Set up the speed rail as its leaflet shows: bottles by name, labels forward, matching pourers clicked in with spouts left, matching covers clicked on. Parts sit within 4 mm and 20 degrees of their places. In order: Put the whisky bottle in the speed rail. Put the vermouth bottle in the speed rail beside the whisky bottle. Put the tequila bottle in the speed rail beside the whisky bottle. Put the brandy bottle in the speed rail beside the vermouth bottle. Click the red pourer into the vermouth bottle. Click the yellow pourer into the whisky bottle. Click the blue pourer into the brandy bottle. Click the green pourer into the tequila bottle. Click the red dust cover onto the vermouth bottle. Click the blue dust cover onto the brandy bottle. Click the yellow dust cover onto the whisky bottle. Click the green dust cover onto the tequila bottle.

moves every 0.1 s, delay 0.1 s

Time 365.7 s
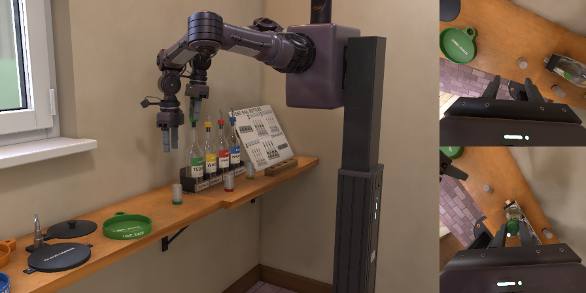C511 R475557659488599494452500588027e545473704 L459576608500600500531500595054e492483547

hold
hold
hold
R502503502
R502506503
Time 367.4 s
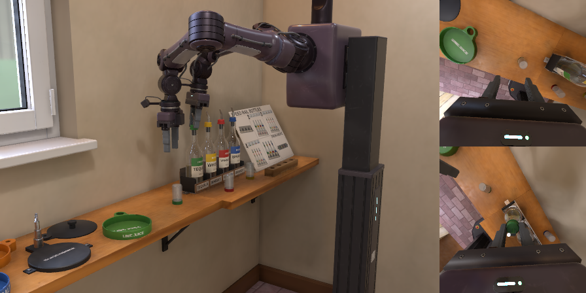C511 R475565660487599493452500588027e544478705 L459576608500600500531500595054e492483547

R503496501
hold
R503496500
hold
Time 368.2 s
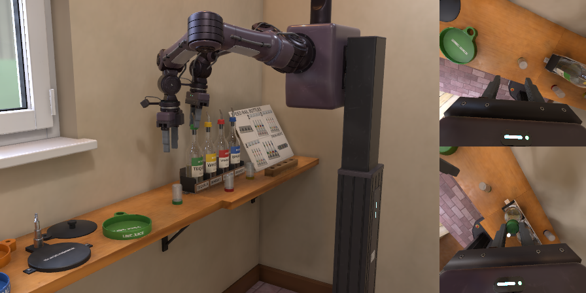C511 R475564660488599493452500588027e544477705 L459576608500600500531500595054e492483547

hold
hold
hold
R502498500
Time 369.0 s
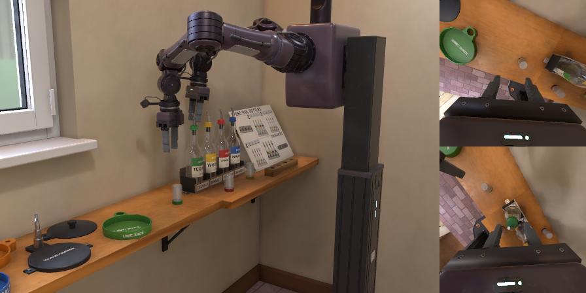C511 R476554660488599493452500588048e546471705 L459576608500600500531500595054e492483547

R511464501e509478499
R514481500e509481500
R518503499e506494507
R521523498e501508512
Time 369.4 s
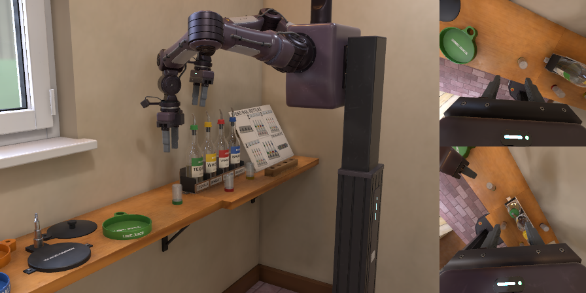C511 R482545660488599494452500588054e551463708 L459576608500600500531500595054e492483547

R524540498500500498500e496518511
R526551497501500497500
R527556496502500497500
R528557496502500497500
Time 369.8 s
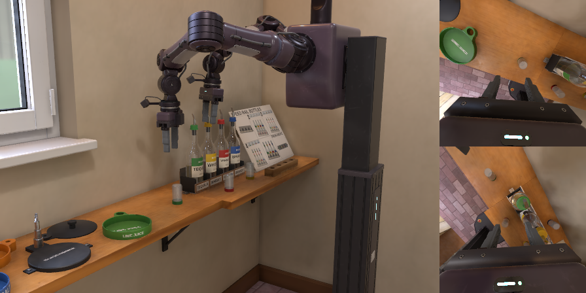C511 R492566659492600495452500588054e548473712 L459576609500600500531500595054e492483547

R528557496502500496500
R527556496502500496500
R527555496502500496500
R525552497502500497500
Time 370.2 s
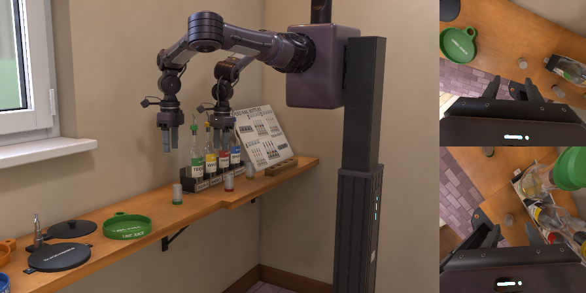C511 R504592657498600499452500588054e544488711 L459576608500600500531500595054e492483547

R518541498501500498500
R512529499
R507515500
R503504500
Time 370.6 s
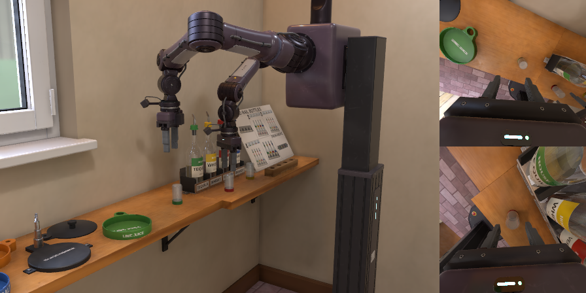C511 R509606656500600499452501588054e543497709 L459576608500600500531500595054e492483547

hold
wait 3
R500498500
hold
hold
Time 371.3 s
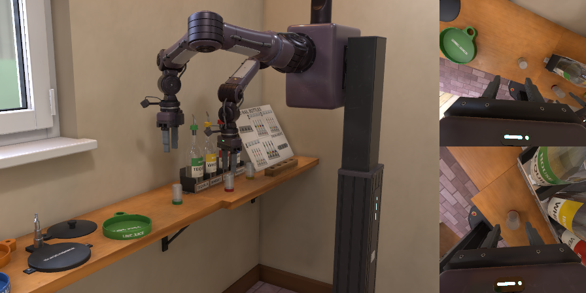C511 R509606656500600499452501588054e543497709 L459576608500600500531500595054e492483547

hold
R502510501e497503494
R503521502e497513493
R502524501500500501500e500522497
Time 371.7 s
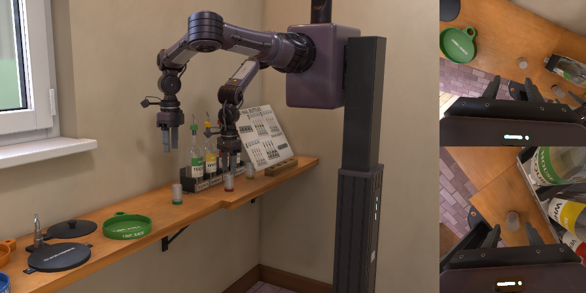C511 R509610656500600500452500588054e543499708 L459576608500600500531500595054e492483547

R501522500e502524499
R502513500e500516497
Re500506499
hold
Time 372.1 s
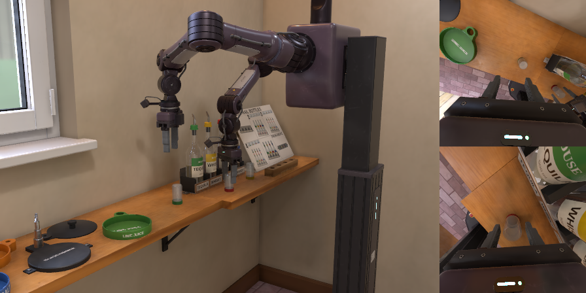C511 R509617656500600500452500588054e543505708 L459576608500600500531500595054e492483547

R501499501500500500460
R501499501500500500460
R501500500500500500460
hold
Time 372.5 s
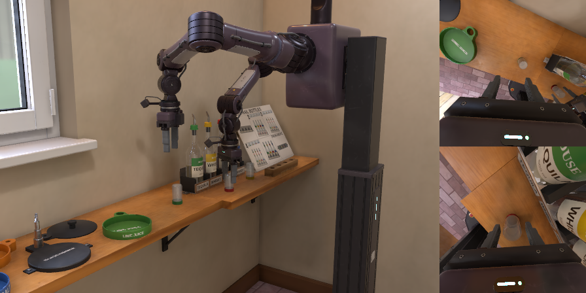C511 R509616656500600500452500588041e543505708 L459576608500600500531500595054e492483547

R502499500500500500460
hold
hold
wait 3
R501486500e502500505
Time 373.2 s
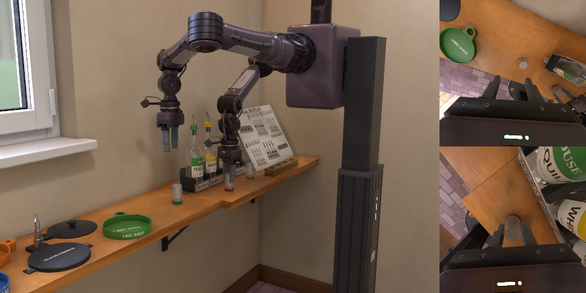C511 R509616656500600500452500588036e543505708 L459576608500600500531500595054e492483547

R501471501e503494510
R500456506e503480513
R499446510e503465513 Le499499502
R497441514e506460514
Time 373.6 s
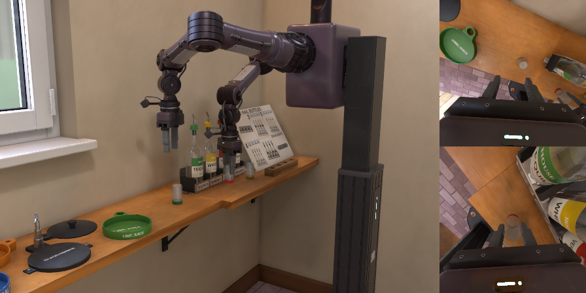C511 R508602658499600500452500588036e545496714 L459576608500600500531500595054e492483547

R496440518e509461513
R495441521e512455511
R494441522e514451506 Le498502502
R494441521e517452503
